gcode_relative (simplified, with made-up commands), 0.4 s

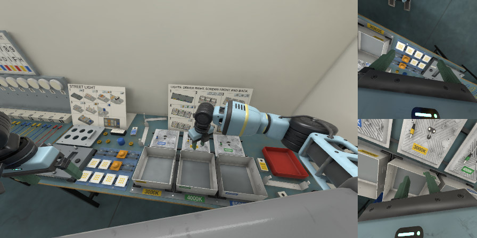R 460 -161 129, 0 1 -100, 34 -94 -1, 40. L 311 332 267, 1 0 -100, 1 100 0, 110. Base. Head -8 42. Camera 113 -12 637, 74 -10 -67, -14 -99 0

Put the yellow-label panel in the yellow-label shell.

T1 G91 G1 X51.6 Y-12.9 Z-0.7 A-0.2 B0.4 C-16.0 S40.4
